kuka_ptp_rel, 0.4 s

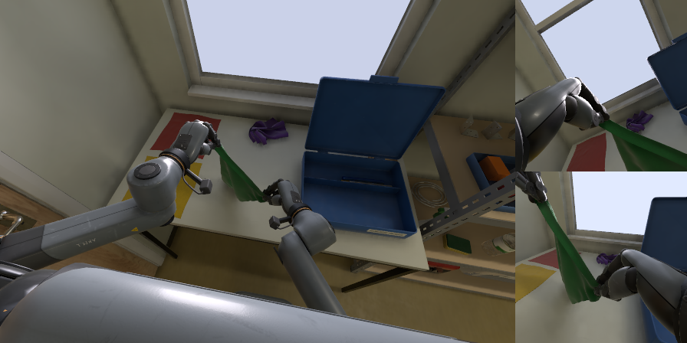R joints -19 10 -43 113 -13 -32 53, 436 40 957, 20 61 -77, 97 -2 23, 0, tips 15 41 124, 24 49 124, 6 51 126, -13 48 121. L joints -12 68 -32 137 -34 -43 100, 484 189 1119, 58 -19 -79, -81 -5 -58, 0, tips 12 -46 122, 23 -42 122, 6 -56 127, -13 -48 121. Torso joints 814. Base. Head 10 56. Camera 120 12 1557, 55 10 -83, 17 -99 0

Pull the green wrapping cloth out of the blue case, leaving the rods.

R: PTP_REL {A1 3.64, A2 2.50, A3 -0.31, A4 3.92, A5 -5.26, A6 -6.18, A7 1.54}
L: PTP_REL {A1 3.83, A2 0.61, A3 -0.82, A4 -0.94, A5 3.91, A6 -0.39, A7 -1.90}
